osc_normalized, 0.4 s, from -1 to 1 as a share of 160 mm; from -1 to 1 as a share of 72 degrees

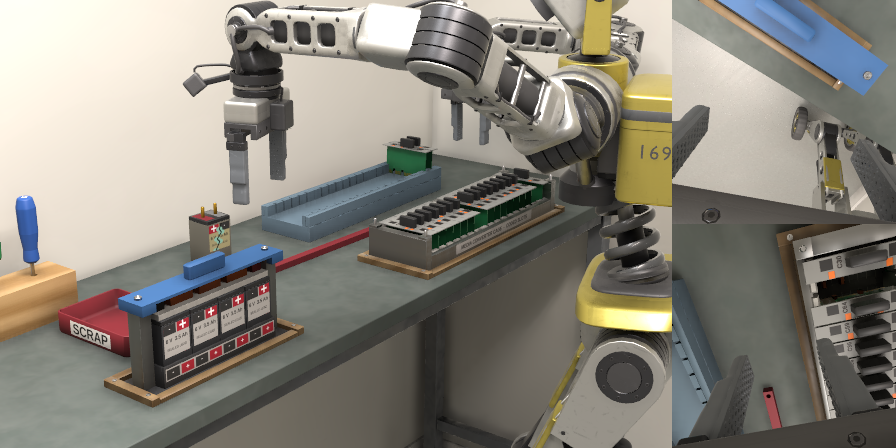R 322 -409 149, -1 -3 -100, -95 32 0, 50. L 419 381 265, 0 0 -100, 0 -100 0, 110. Base. Camera -183 1695 687, 33 -89 -32, -94 -35 -1

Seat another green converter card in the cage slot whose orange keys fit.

[0.523, -0.299, 0.013, 0.013, -0.004, -0.001, 0.09, 0.000, 0.000, 0.000, 0.000, 0.000, 0.000, -1.00, 0.000, 0.000, 0.000]
